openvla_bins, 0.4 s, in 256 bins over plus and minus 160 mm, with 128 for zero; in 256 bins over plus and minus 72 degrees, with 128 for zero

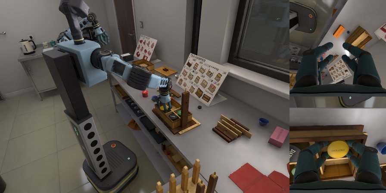R 131 82 1123, 4 77 64, -46 -55 69, 42, tips 19 -29 131, 19 29 131, -19 29 131, -19 -29 131. L -349 -477 1439, 37 76 54, 39 -65 65, 22, tips 19 19 131, 19 -19 131, -19 -19 131, -19 19 131. Base. Camera 753, -9 -84 -54

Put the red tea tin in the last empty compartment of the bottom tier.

126 103 112 128 128 128 118 128 126 128 128 130 128 128 130 128 128 127 128 128 128 128 128 128 128 50 128 128 128 128 128 128 128 128 128 128 128 128 128 128 128
